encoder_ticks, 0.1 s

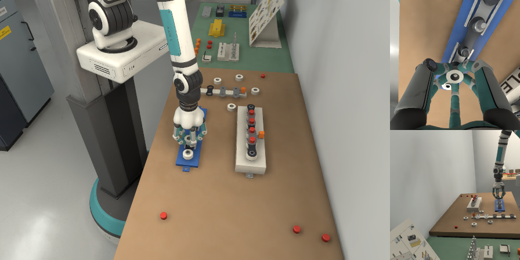R joints 11 31 134 0 14 -4, 410 -64 907, 0 0 -100, 99 -11 0, 30, tips 0 -23 146, 22 -7 146, 14 18 146, -13 19 146, -22 -7 146. Torso joints 793. Base. Camera 805 -648 1620, -39 61 -69, 85 53 0
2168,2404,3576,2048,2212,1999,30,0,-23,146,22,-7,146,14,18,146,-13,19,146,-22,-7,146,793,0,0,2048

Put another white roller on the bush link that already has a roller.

2168,2417,3572,2048,2203,1999,15,0,-10,139,4,-3,137,1,2,136,-2,4,137,-3,0,135,793,0,0,2048
